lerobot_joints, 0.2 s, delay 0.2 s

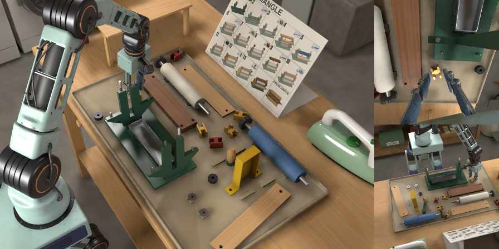R joints -27 36 7 98 4 45 102, 457 305 62, -3 12 -99, -95 -30 0, 42. Torso joints 367. Base. Camera -9 -695 1112, 37 55 -75, 83 -56 0
{"j1.pos": -26.9, "j2.pos": 35.6, "j3.pos": 6.6, "j4.pos": 98.1, "j5.pos": 4.4, "j6.pos": 44.6, "j7.pos": 101.5, "grip.pos": 30, "t1.pos": 367.4, "forward.pos": 0.0, "left.pos": 0.0, "turn_left.pos": 0.0}

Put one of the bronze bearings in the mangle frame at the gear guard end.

{"j1.pos": -27.0, "j2.pos": 38.0, "j3.pos": 6.4, "j4.pos": 98.6, "j5.pos": 4.5, "j6.pos": 41.6, "j7.pos": 101.1, "grip.pos": 30, "t1.pos": 367.4, "forward.pos": -0.1, "left.pos": 0.1, "turn_left.pos": 0.0}
